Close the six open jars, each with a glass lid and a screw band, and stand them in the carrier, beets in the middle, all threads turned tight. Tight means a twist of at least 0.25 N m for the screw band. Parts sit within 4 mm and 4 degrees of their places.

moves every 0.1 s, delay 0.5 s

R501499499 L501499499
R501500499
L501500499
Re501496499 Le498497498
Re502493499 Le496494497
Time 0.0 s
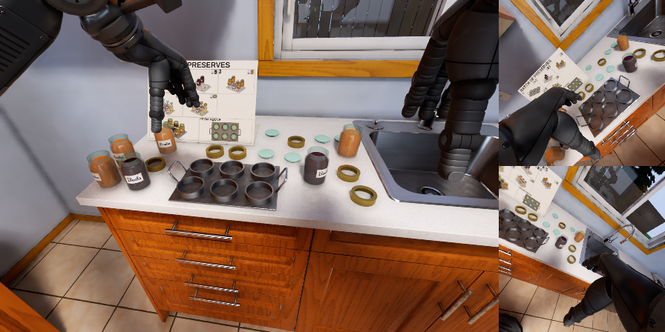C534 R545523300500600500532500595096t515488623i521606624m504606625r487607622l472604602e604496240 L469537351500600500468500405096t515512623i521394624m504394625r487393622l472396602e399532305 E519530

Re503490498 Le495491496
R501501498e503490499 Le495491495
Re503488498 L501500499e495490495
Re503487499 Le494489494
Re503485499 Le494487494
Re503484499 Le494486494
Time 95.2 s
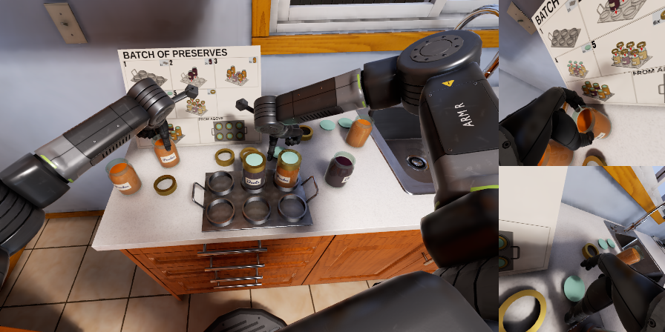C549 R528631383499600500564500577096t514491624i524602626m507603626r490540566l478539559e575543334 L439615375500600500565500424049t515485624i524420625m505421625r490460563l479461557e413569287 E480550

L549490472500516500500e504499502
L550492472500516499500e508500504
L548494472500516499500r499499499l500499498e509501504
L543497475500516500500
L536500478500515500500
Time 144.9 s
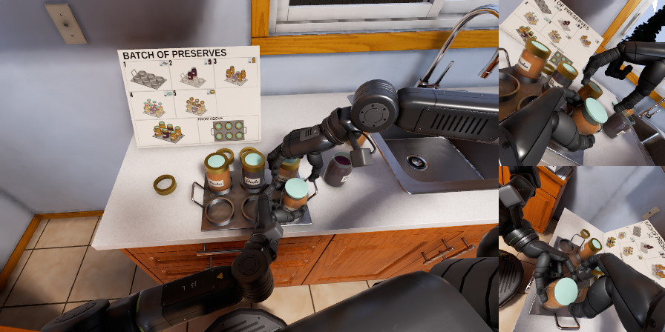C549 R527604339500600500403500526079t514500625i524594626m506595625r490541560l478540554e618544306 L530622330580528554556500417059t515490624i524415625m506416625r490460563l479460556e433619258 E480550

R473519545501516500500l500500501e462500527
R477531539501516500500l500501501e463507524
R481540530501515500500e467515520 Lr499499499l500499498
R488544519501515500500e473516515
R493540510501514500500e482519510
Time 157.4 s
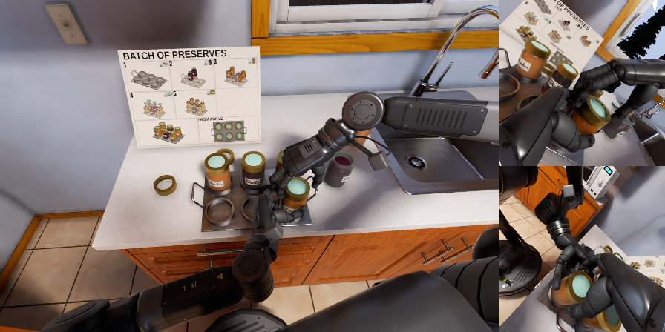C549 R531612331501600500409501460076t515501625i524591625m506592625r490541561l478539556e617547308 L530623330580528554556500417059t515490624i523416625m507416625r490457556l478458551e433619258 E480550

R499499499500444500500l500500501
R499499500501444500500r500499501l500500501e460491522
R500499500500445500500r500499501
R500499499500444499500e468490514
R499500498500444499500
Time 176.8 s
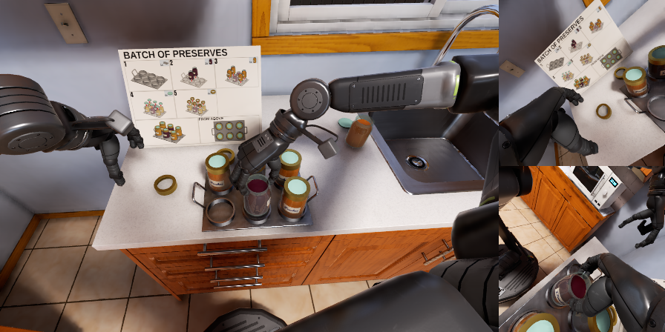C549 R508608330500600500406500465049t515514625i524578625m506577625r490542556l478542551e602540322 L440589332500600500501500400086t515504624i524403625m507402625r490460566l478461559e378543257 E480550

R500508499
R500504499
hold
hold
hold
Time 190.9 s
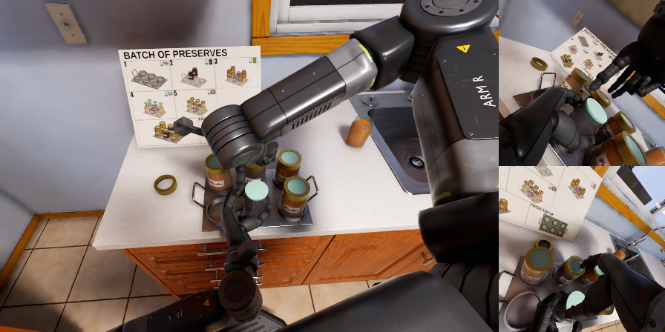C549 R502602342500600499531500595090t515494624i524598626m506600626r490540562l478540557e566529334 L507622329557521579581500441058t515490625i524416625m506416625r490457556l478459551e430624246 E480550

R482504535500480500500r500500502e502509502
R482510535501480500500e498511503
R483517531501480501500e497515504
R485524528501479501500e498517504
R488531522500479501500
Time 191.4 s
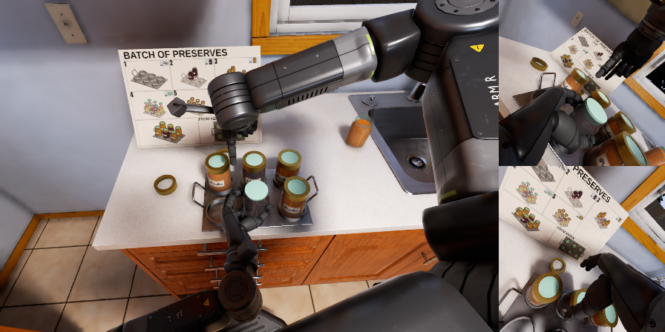C549 R493601360500600499497501600092t515493624i524600626m506600626r490540565l478540559e569529334 L507622329557521579581500441058t515490625i524417625m506416625r490457556l478459551e430624246 E480550

R491535516500479500500
R494538510500480500500
R496539504501480501500
R497534501501484501500e498519502 Lt501464492i498519498m501517497
R499526499500488501500e498511501
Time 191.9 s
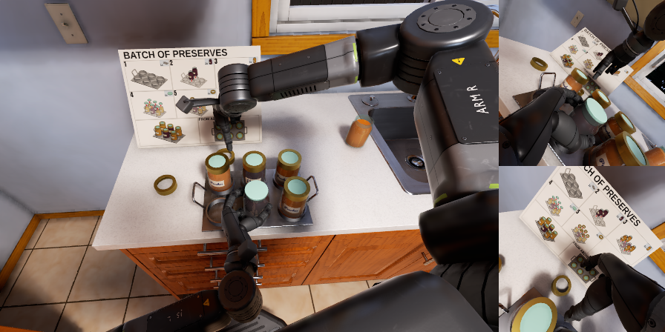C549 R485610375500600500463500593092t515493624i524600626m506600626r490540566l479540559e568536335 L507622329557521579581500442058t515490625i524417625m506416625r490457556l478459551e430624246 E480550

R499515499500493500500e497507501
R500507498
R499501498
hold
hold
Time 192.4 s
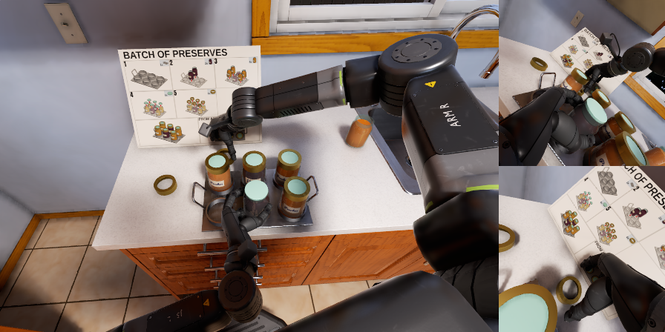C549 R483627378500600500437500578092t515493624i524600626m506600626r490540566l479540559e567545337 L507622328557521579581500441058t515490625i524416625m507416625r490457556l478459551e430624246 E480550

hold
hold
R499498498
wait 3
R500507498t500503500i500498500m500498500
R500514498t500508500i500492500m500493500
R500517498t499511500i500489500m500489500
R500512499t499511500i500490500m500489500
R500507499t500510500i500490500m500489500
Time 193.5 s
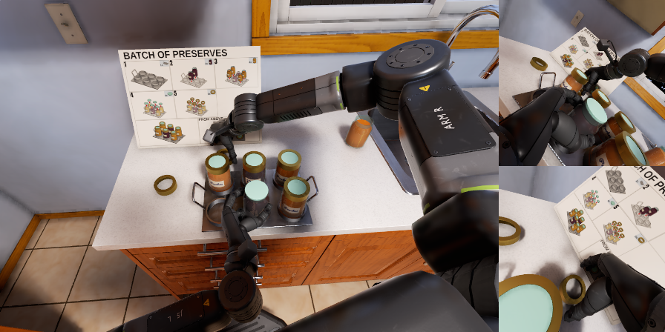C549 R483629378500600500435500576092t515493624i524600626m506600626r490540566l479540559e567547337 L507622329557521579581500441058t515490625i524416625m508416625r490457556l478459551e430624246 E480550

Rt500511500i500489500m500488500
Rt500510500i500489500m500488500
Rt500498500i500500499m500499500
Rt501512499i499496499m500496498r500500499l500500499
R500497498t502526496i498491499m500490497r500500497l500500497
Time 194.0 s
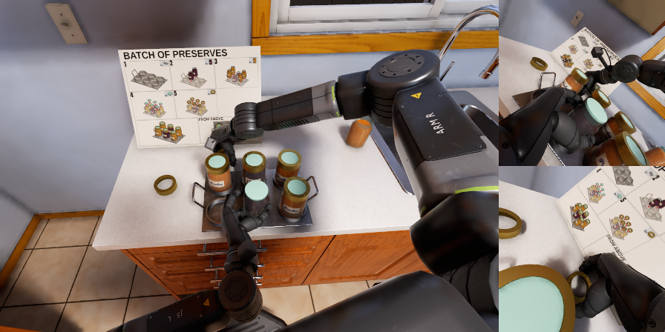C549 R483635378500600500435500576065t515507625i524586626m506587626r490540566l479540559e566551337 L507622329557521579581500441058t515490625i524416625m508416625r490457556l478459551e430624246 E480550

R500490498t503536492i498484498m499485495
R500481499500499500500t502534493m499484496r500500497
R499469499500495500500t502535492i499480497m500481495r500500497l501500498e505479499 Le500500501
R500462498500491500500l501501498e509473497
R501458495500486500500r500500497l501501498
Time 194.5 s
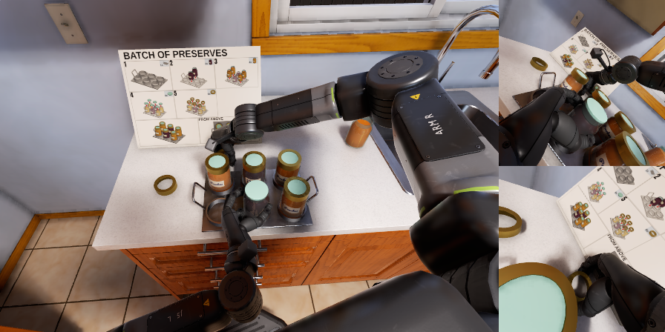C549 R483635378500600500435500576056t515511625i524582625m506581625r490540565l479540558e566551337 L507622329557521579581500441058t515490625i524416625m508416625r490457556l478459551e430624246 E480550

R504459491500482500500r500500497l500500498 Lt502464492m499518496
R505461487500480500500
R508463482500479500500r500501497l500500498
R511468476500479500500
R513473471500479500500
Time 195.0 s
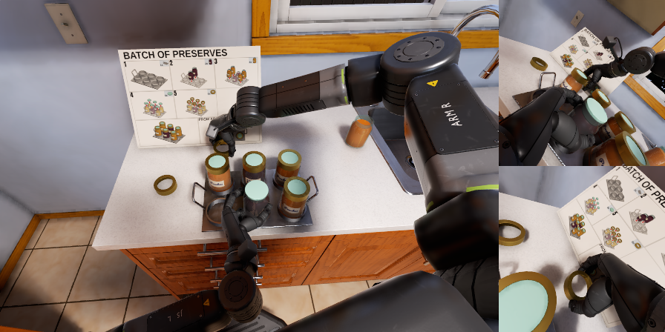C549 R484621377500600500427500568055t515511625i524581625m507581625r490540561l479540555e570542336 L507622328557521579581500441058t515490625i524416625m508416625r490457556l478459551e430624246 E480550

R515480467499480500500r499501499l500501499e526498490
R516485465499480500500e524499490
R517490463500479500500
R518494463500479499500r500502499l500501499
R518498462500480499500
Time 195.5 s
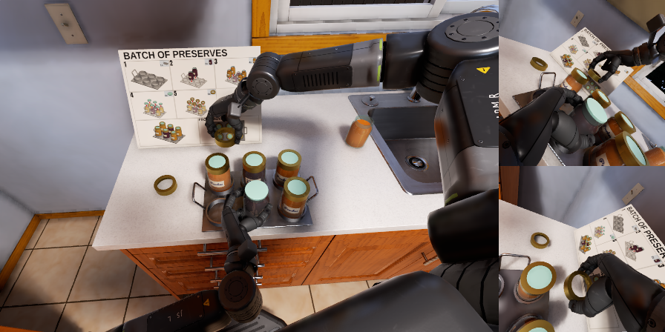C549 R488605368500600501408499540054t515511625i525581625m507581625r491541557l479540552e581537332 L507622329557521579581500441058t515490625i524416625m507416625r490457556l478459551e429624246 E480550

R518500462500480500500
R518502461500479500500
R517502463499480500500e515506491
R517504464499480499500
R515505467500482499500
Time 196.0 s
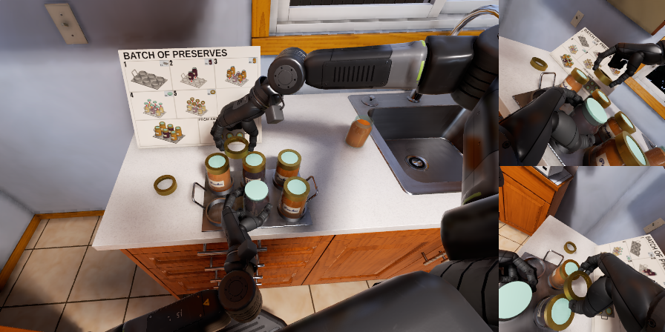C549 R496600353500600500400500509054t515511625i525581625m507581625r490543556l478542551e591537328 L507622329557521579581500441058t515490625i524416625m507416625r490457556l478459551e429624246 E480550

R511508474500486500500
R507508484500489500500
R503506493499483500500
R500502498500472499500
R498500500500457499500e469503520
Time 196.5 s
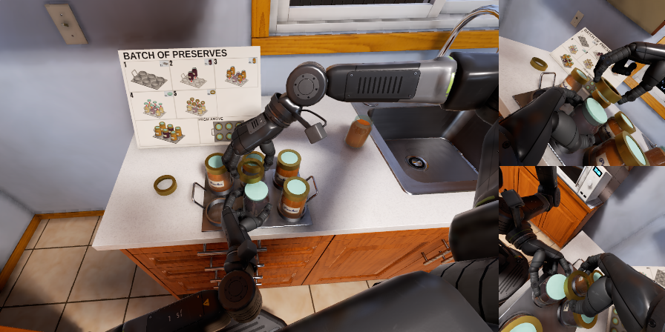C549 R506602334500600500404500472054t515511625i525581625m507581625r490543556l478542551e601542322 L507622329557521579581500441058t515490625i524416625m507416625r490457556l478459551e429624246 E480550

R498499500500446499500
R498499499500440500500e451502525
R499499499500439500500
R500499499500439500500e450500518
R500500499500441500500
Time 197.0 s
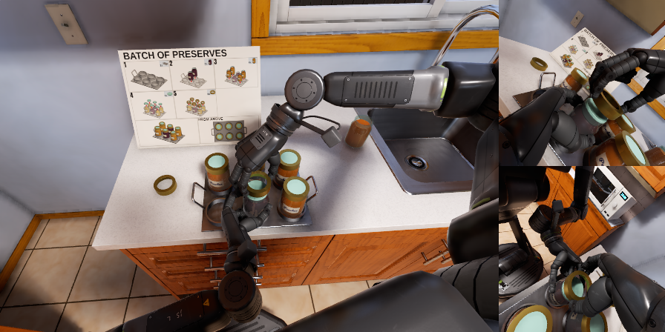C549 R507605330500600500422500437054t515511625i525581625m507581625r490543556l478542551e596545326 L507622329557521579581500442058t515490625i524416625m507416625r490457556l478459551e429624246 E480550

R499499499501449499500e458498510
R499499499501461499500
R500499499501478499500
R500499499500490500500
hold
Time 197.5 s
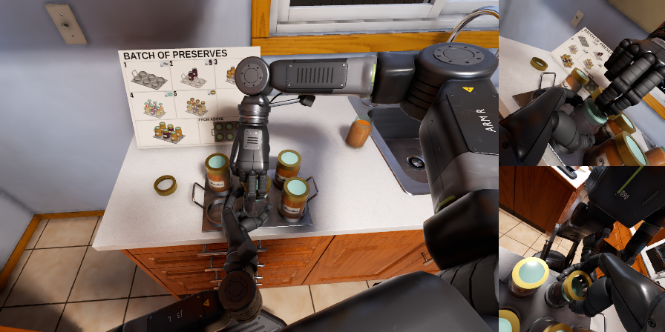C549 R508605329499600499512500401054t515511625i525581625m507581625r490543556l478542551e574546335 L507622328557521579581500441058t515490625i524416625m507416625r490457556l478459551e429624246 E480550

hold
hold
hold
hold
hold
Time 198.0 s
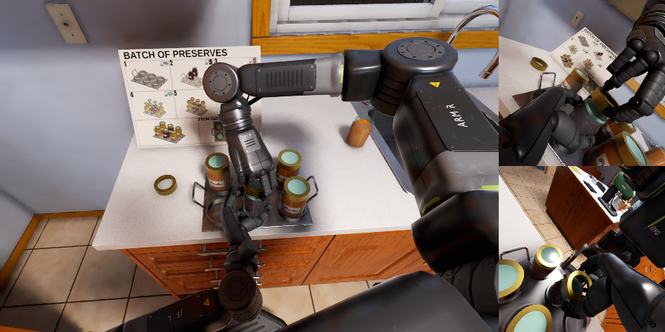C549 R508605330500600499548500412054t515511625i525581625m507581625r490543556l478542551e566546337 L507622329557521579581500441058t515490625i524416625m507416625r490457556l478459551e430624246 E480550

hold
R499504499501496499500
R499509499502492499500e493501501
R499511499502486498500e489498501
R499508499503481499500e485492501 Le500500500
R499505498502479499500e483489501
R500502499501479500500e488488500
R500504499499479500500
R500503499497479500500e489490499
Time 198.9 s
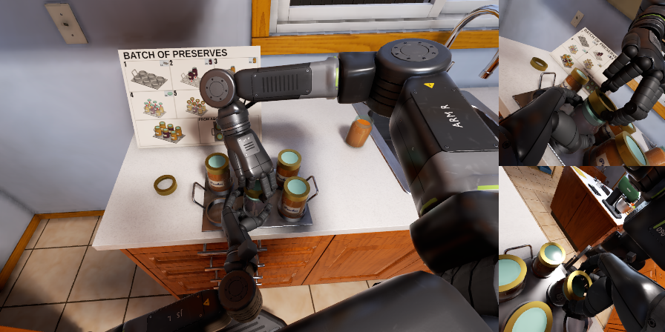C549 R508608330501600501556501417054t515511625i525581625m507581625r490543556l478542551e563545337 L507622329557521579581500441058t515490625i524416625m507416625r490457556l478459551e429624246 E480550

R500501499498479500500
R500503500499480500500t503536491m499482496
R500504499500483501500
R500504499500487501500e496498500
R500501500500492500500
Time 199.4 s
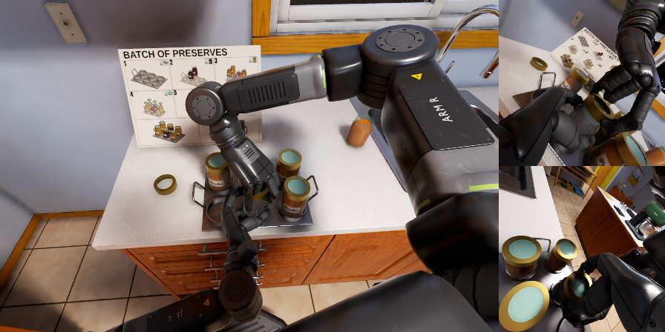C549 R508609330501600501582500443054t515511625i524581625m507581625r490543556l478542551e557541337 L507622329557521579581500442058t515490625i524416625m507416625r490457556l478459551e430624246 E480550

hold
R499500500
hold
hold
R499500500501513500500
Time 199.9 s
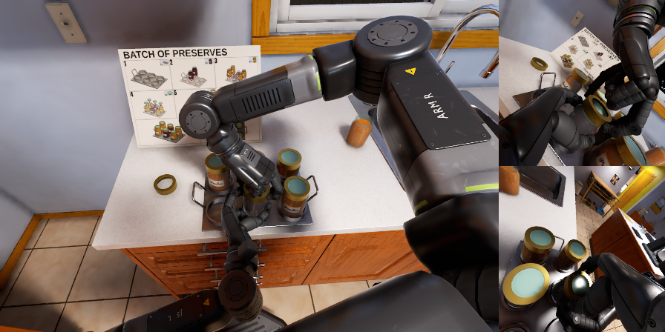C549 R508611330500600500594500466054t515512624i524581625m506581625r490543556l478542551e554539337 L507622329557521579581500442058t515490625i524416626m507416625r490457556l478459551e430624246 E480550

R499500500501527500500
R500500500500543501500e519505500
R500500500500554501500
R500500500500561501500e534507498
R500500499500562500500
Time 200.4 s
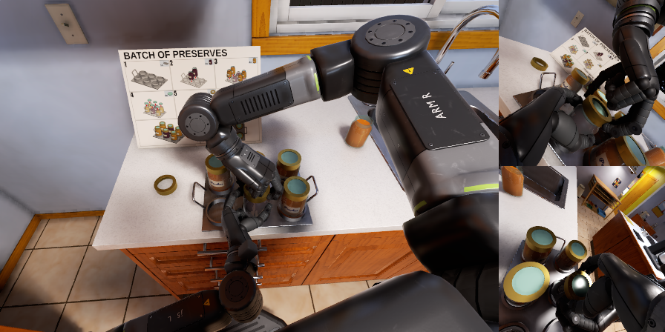C549 R508611330500600500593500463054t514512624i524581625m506581625r490543556l478542551e554539337 L507622329557521579581500442058t515490625i524416626m507416625r490457556l478459551e430624246 E480550

R500500499500562501500e545503492
R500500498500562501500t505535492i497481497m500482496 L500500498500500500500
R500500498500562501500e551498484
R499500498500561501500 L499499498
R499500499500562500500
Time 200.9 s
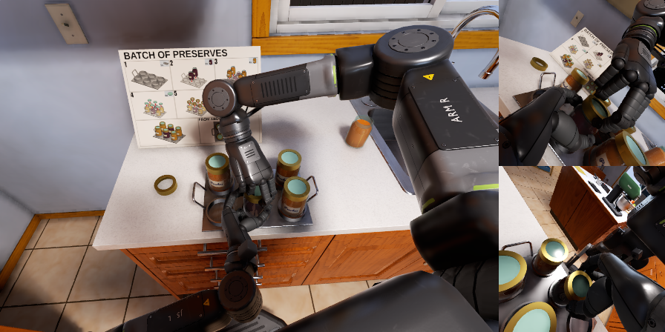C549 R508612330500600501532501405054t514512624i524581625m506581625r490543556l478542551e567543337 L507623329557521579581500441058t515490624i523416626m507416625r490457556l478459551e430624246 E480550

R499500499500561501500e547494475
R499500498500554501500
R499500498500548501500e524486482
R499500499500542500500
R499500499500538500500
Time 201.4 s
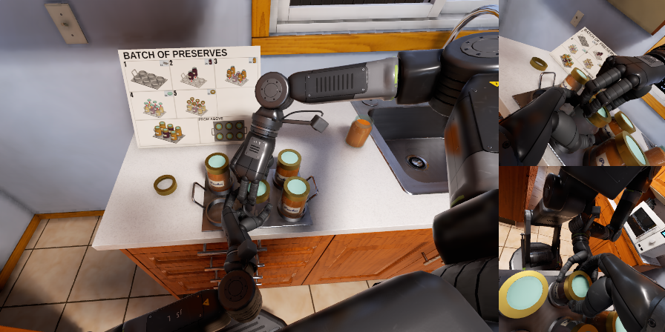C549 R507612330501600501436501423054t516511624i523581625m506581625r490543556l478542551e590542329 L507622329558521579581500441058t515490625i524416626m507416625r490457556l478459551e429624246 E480550

R499501499499535501500e509496492
R499500498499533501500e512511493
R499500498500532500500e511523496
R499501499500533500500
R499500500500531500500
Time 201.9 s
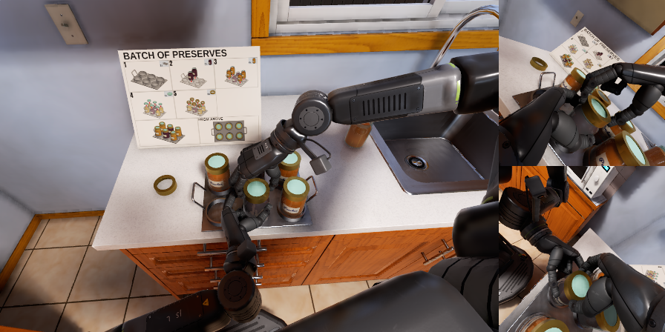C549 R507612330501600501400501491054t516511624i523581625m506581625r490543556l478542551e601535321 L507623329558521579581500441058t515490625i524416626m507416625r490457556l478459551e429624246 E480550

R499500500500520500500
Lt503464492i499519498m498518496
Rt502535492m500483496
hold
Rt502532494i499483498m500484497
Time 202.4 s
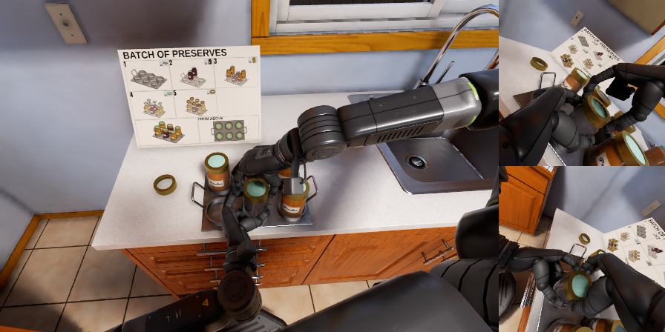C549 R507612330500600500410500544054t515511624i523581625m506581625r490543556l478542551e604541320 L507622328557521579581500441058t515490625i524416626m507416625r490457556l478459551e429624246 E480550

R499500499500499500500t501515499i500492500m500493499
R499500499500498500500t501500500i499500500m500499500
R499500499500498500500t500499500i500501500m500501500
R499500499500498500500t500499500i500502500m500502500
R500500499500491500500t500499500i500502500m500502500
R500500499500480500500t500497500i500504500m500504500
R500499500500471500500t500492500i500509500m500510500r500498504l500498504
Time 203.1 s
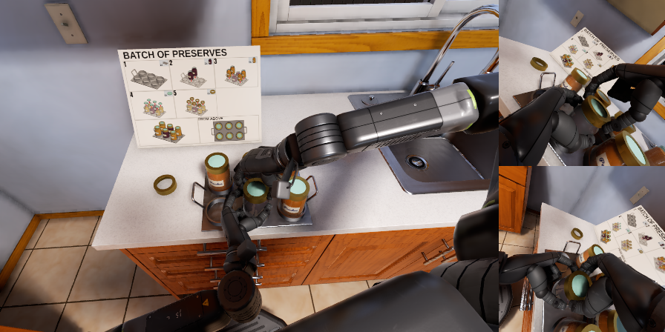C549 R507612330500600501413500549056t515510625i524581626m506581626r490543556l478542551e604542320 L507622329557521579581500441058t515490625i524416626m506416625r490457556l478459551e429624246 E480550

R499498500500467500500i500509500m501512499r500499503l500499503
R498498501500466500500i500505500m501506500r500498507l501498506e495500504
R498498500500463500500t500499500m501500500r500499504l500500503e495515506
R499498499500459500500i500499500r500500504l500500503e492529509
R500499499500455500500t500501500m500498500r500500502l500500502
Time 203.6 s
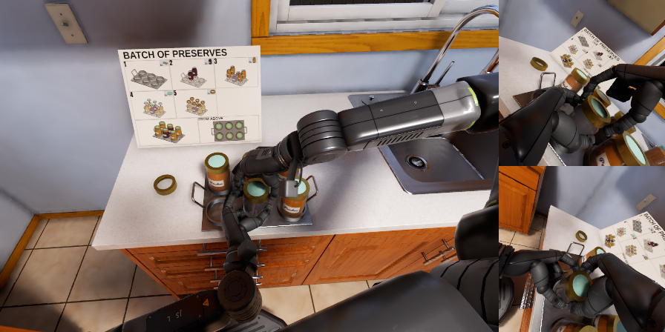C549 R507612329500600500405500532064t515507624i523586626m506585626r490543556l478542551e605540319 L507622329557521579581500441058t515490625i524416626m506416625r490457556l478459551e429624246 E480550

R499499499500451500500r500500502
R498499499500447500500r500500502
R498498499500444500500r500500502l500500501
R499498499500444500500r500499501e455502522
R499499499500443500500r500499501l501499501
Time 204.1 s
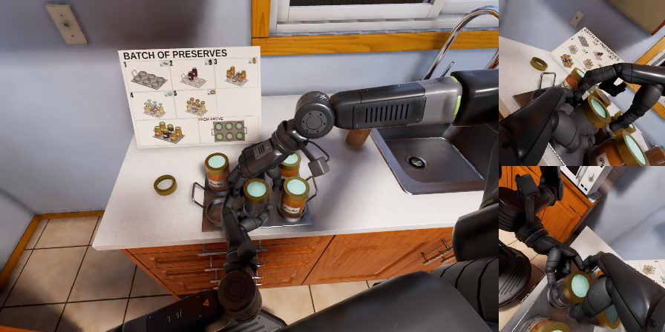C549 R507612330501600500404501470076t515501625i523592626m507592626r490541563l478540557e601548323 L507623329557521579581500441058t515490625i524416626m506416625r490457556l478459551e429624246 E480550

R499499499501444499500
R500499499501444499500e452493514
R500500500501444499500
R500499500500444499500e459490507
R499499499500444499500e463485504
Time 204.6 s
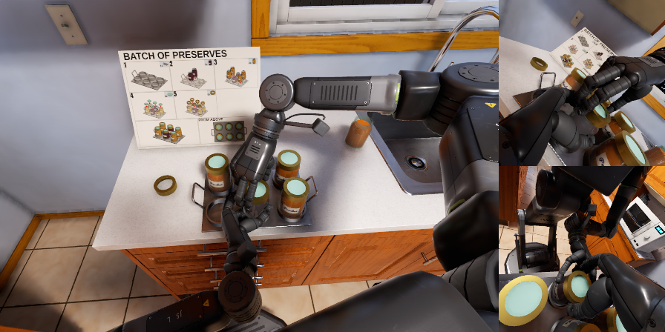C549 R507611329499600500465500407075t515502625i523592626m507592626r490541566l478540559e582550333 L507622328557521579581500441058t515490625i524416626m506416625r490457556l478459551e429624246 E480550

R499499500501444499500e466476502 Le500499500
R499499499501445499500e469471499
R499498499500453500500
R500501499500465500500
R500499499500480500500e494494499
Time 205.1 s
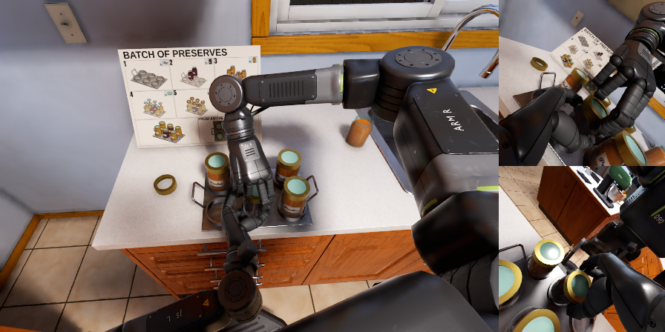C549 R508611329500600500556500417075t515502625i523592626m507592626r490540566l479539559e562546337 L507622328557521579581500441058t515490625i524416626m506416625r490457556l478459551e429624246 E480550

hold
hold
hold
hold
hold
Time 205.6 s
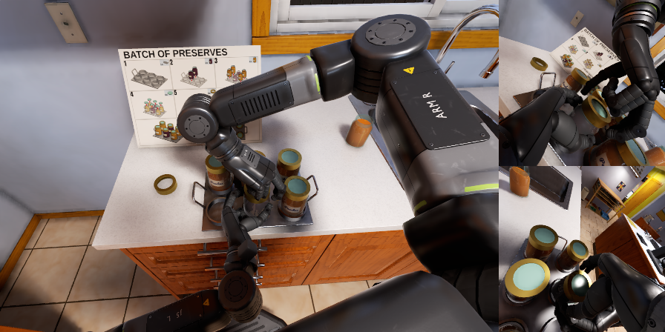C549 R508611329500600500598500480075t515502625i523592626m507592626r490540566l479539559e553538337 L507622329557521579581500441058t515490625i524416626m506416625r490457556l478459551e430624246 E480550

R500500500
hold
R500500500
hold
Lt501464492i498519498m500518496
hold
Rt500502500i500498500m500497500
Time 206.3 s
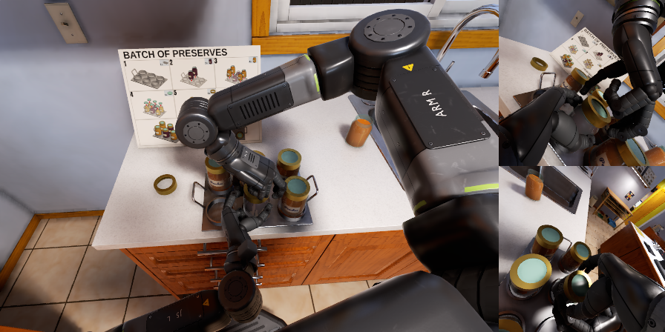C549 R508611330500600500598500483075t515502625i523592626m507592626r490540566l479539559e552537337 L507622328557521579581500441058t515490625i524416626m506416625r490457556l478459551e429624246 E480550

Rt500508500i500493500m500492500
R499499499500501500500t500511500i500489500m500488500
Rt500511500i500489500m500488500
Rt500510500i500489500m500495500
R499499499500501500500t500510500i500497500m500495499r500500499l500500499
R499499499500503500500t501523497i499491499m499489497r500500497l500500498
R499499499500513500500t503534493i499485498m499483495l501500497
R499499499500525500500r500500497
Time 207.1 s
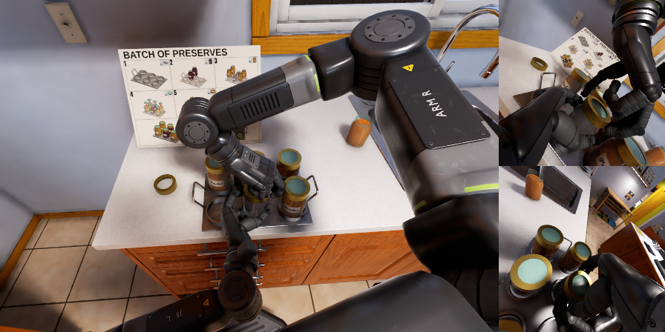C549 R508611330500600500598500482059t515510625i523584626m507583626r490540566l479539559e552538337 L507622329557521579581500441058t515490625i524416626m507416625r490457556l478459551e429624246 E480550

R500499499500539500500t503535491i498482497m500480495r500500497l501501497
R500499499500549500500r500500497e520506500
R500499499500555500500r500500497l500500498
R500499499500556500500m499481495r500500497l500500498e531505498
R500499499500556500500
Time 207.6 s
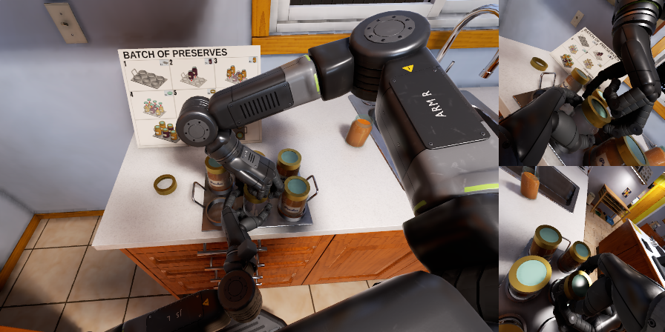C549 R508611330500600500596500471055t515512625i524582626m506582625r490540564l479539557e554539337 L507622329557521579581500441058t515490625i524416626m507416625r490457556l478459551e429624246 E480550

R499499499500557500500e541501493
R499499499500557501500r499501498l500501498
R500499498500556501500e547497486
R500499498500556500500
R499499498500556500500r500501499l500501499
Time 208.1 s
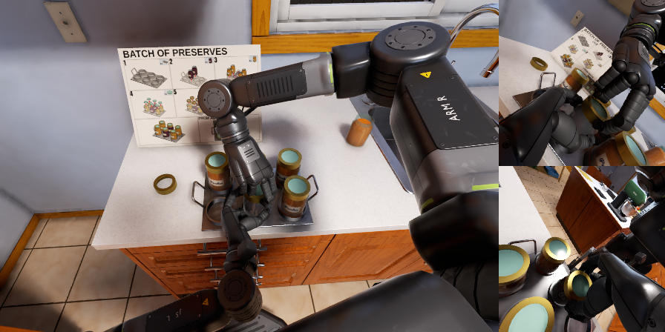C549 R508612330500600500541500409055t515512624i523581625m506581625r491540559l479540553e566542337 L507622329557521579581500441058t515490625i524416626m507416625r490457556l478459551e429623246 E480550

R499499499500556500500e544494478
R500499499501555500500
R499499499501549500500r500502499
R499499499501542500500e521484484
R499499499500538500500
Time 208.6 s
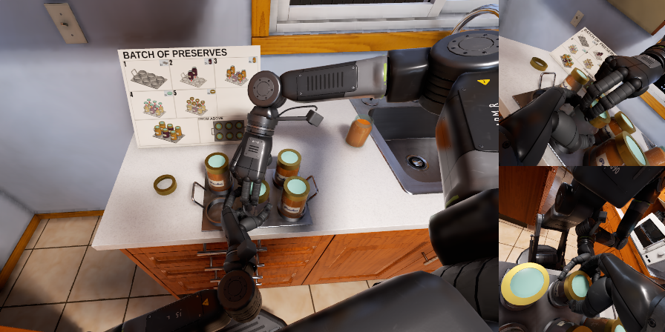C549 R507612330501600500449500414055t515512624i523581625m506581625r490541557l479541551e588542330 L507622329557521579581500441058t515490625i524416626m507416625r490457556l478459551e429624246 E480550

R499499499500535500500
R499499499500533500500e507498494
R499499499500531500500e511515495
R499499499500532500500e511526497
R499499500500532500500
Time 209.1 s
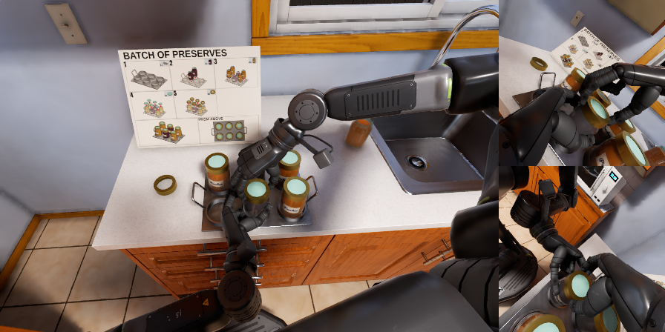C549 R507612330501600500403501474055t515512624i523581625m506581625r490543556l478542551e600537322 L507622329557521579581500441058t515490625i524416626m507416625r490457556l478459551e429624246 E480550

R499498500500527500500
R498498500501515500500
hold
R499498500500501500500
hold
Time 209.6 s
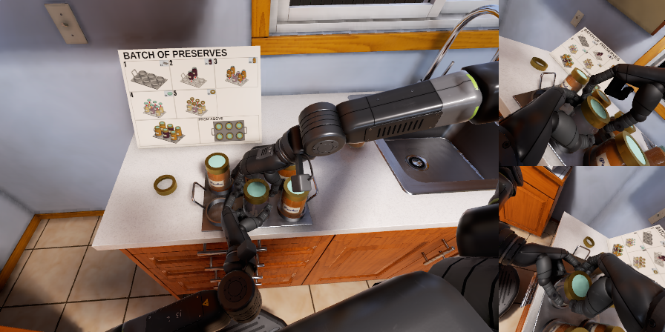C549 R507612329500600500406500535055t515512624i523581625m506581625r490543556l478542551e605540319 L507622328557521579581500441058t515490625i524416626m507416625r490457556l478459551e429624246 E480550

Rt502529494i499486498m500485496
R499498499500499500500t500511499i500495500m500494499
R499498499500497500500t500499500i500501500m500501500
Rt500499500
R499499499500498500500t500499500i500502500m500502500
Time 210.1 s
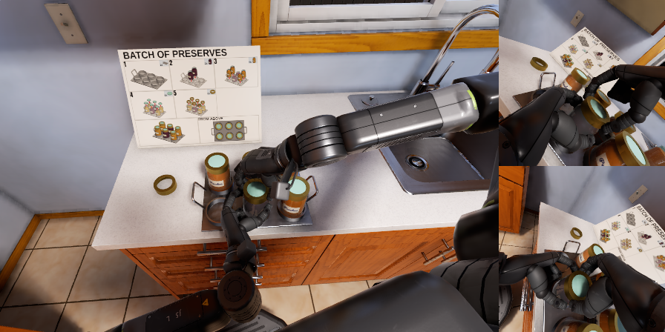C549 R507612329500600500414500551055t515512624i523581625m506581625r490543556l478542551e604542320 L507622329557521579581500441058t515490625i524416626m507416625r490457556l478459551e429624246 E480550

R500499499500489499500t500499500i500502500m500502500
R500499499500478499500t500495500i500505500m500505500r500500501l500500501
R500499499500470500500t500491500i500510500m500510500r500498504l500499504
R499499499500467500500t500493500r500499504l501497504
R499499500500466500500i500504500m501504500r500498506l500499504e498503503
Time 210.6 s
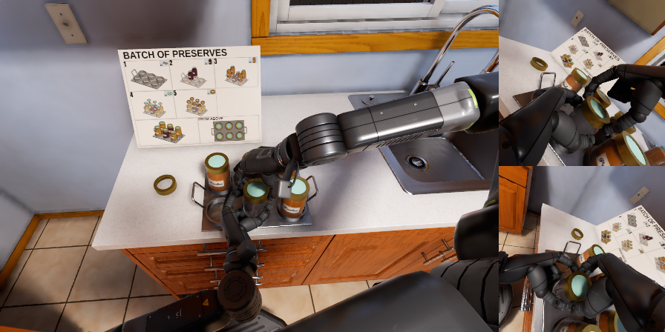C549 R507612330500600500413500549059t515509624i523583625m506583626r490543556l478542551e604542320 L507622329557521579581500441058t515490625i524416626m507416625r490457556l478459551e429624246 E480550

R499500500500464500500t501500500i500499500e495517506
R499500499500460500500t500501500r500500504l500500502e492526509
R499499499500456500500r500500502
R499498499500451500500r500500502l500500502
R499499499500446500500r500500502l500500502
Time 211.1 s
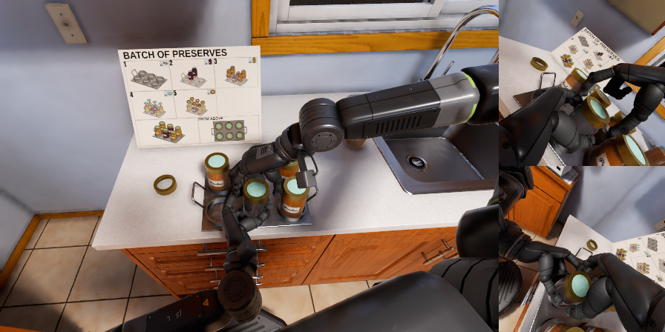C549 R507612330501600500400501504077t515501624i523593626m506593626r490541560l478539555e604539320 L507622329557521579581500441058t515490625i524416626m507416625r490457556l478459551e429624246 E480550

R499500498500444500500r500500502
R499499499500443500500
R499499499500443500500l501500501e452502520 Lt503464492
R499499499500443500500
R499499499500444499500e452493514
